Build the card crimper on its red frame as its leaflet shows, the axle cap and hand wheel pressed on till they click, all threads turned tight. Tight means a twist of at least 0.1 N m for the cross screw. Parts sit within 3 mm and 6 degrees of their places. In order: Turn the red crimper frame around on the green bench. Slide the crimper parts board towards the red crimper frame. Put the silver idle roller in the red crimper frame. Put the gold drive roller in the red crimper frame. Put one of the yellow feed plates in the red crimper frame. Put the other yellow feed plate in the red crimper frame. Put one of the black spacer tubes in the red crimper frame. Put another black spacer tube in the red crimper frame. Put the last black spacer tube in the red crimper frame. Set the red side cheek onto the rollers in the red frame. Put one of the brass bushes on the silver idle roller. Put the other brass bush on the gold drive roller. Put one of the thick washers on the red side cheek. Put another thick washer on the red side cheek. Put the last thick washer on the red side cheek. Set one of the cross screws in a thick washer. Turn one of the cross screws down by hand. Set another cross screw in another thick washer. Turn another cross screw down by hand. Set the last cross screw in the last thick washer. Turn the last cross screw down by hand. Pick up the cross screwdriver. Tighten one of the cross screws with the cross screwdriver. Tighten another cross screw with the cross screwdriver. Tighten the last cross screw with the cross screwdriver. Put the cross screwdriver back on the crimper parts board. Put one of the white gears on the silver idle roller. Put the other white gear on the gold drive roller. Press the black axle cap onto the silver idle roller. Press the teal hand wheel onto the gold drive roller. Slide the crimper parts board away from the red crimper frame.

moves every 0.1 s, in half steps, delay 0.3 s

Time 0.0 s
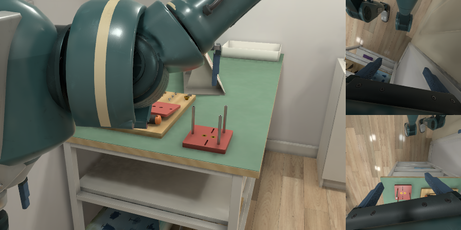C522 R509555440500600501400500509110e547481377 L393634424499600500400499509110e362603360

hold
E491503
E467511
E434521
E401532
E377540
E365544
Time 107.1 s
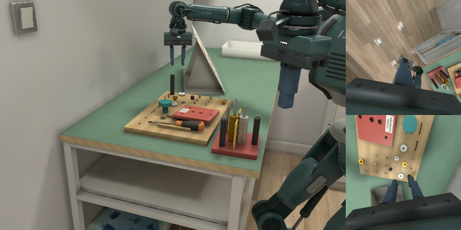C522 R503582592500600499400500494032e576536605 L551552392500600500453500588000e612518354

R495552507
R498524500
R500508498
hold
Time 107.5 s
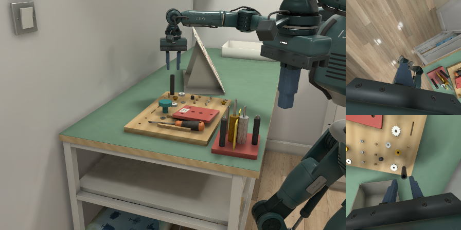C522 R499592603500600499400500493032e574538604 L551552392500600500453500588000e612518354

hold
hold
R498524500
R498546500
R500540498
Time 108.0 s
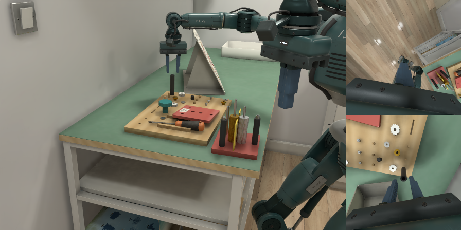C522 R499593603500600500400500493032e574539604 L551552392500600500453500588000e612518354

R500520498
R500506500
hold
hold
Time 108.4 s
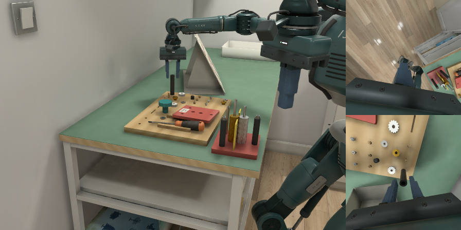C522 R498600603500600500400500493032e573541603 L551552393500600500453500588000e612518354

R500500500500500500478
hold
hold
hold
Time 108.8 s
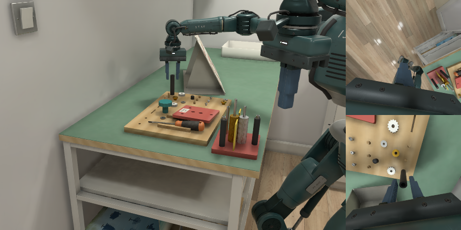C522 R498601603500600500400500493031e573541603 L551552392500600500453500588000e612518354

hold
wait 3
R500470500e502486500
R500438500e502478500
R502422498e502476500
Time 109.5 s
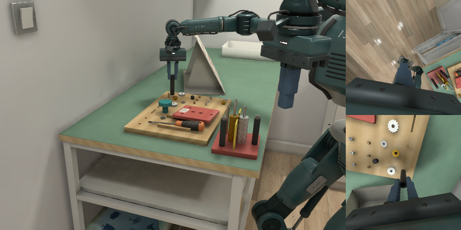C522 R498601603500600500400500493017e573541603 L551552392500600500453500588000e612518354

R505422491
R517434466
R530454437
R541472418
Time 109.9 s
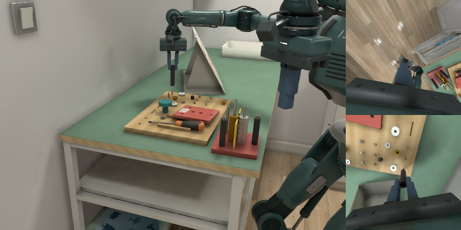C522 R499588603499600500400499493017e574538603 L551552392500600500453500588000e612518354

R544486410
R545492405498502500500
R546492407
R545492405
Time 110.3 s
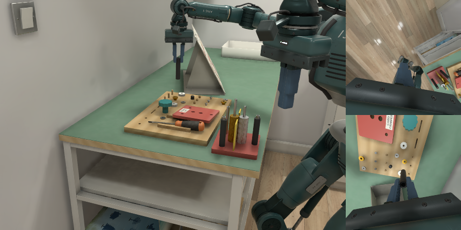C522 R506579589499600500400499493017e577536605 L551552392500600500453500588000e612518354

R545492405e489490493
R545492405e487486491
R545492405
R545492405500502498500
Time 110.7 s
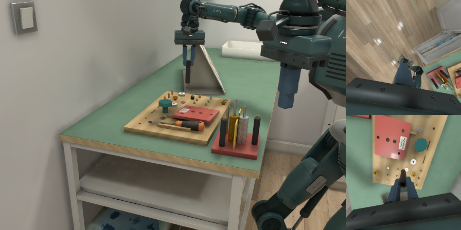C522 R515577568499600500400499494017e579536606 L551552392500600500453500588000e612518354

R545492405
R546492407
R546492407
R546490407
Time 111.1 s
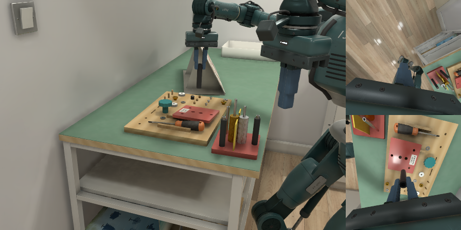C522 R525575548499600500400499495017e575533604 L551552392500600500453500588000e612518354

R546492407e454474456
R544490408498500500500e453470448
R544492410e452472442
R537506422
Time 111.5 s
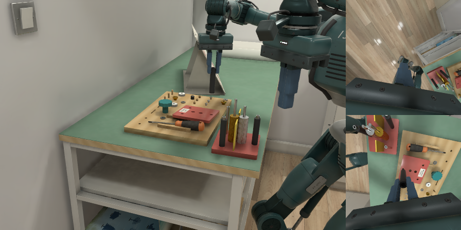C522 R535573528500600500400500495017e566530597 L551552392500600500453500588000e612518354

R528518439
R517518464
R507512489
R500506500
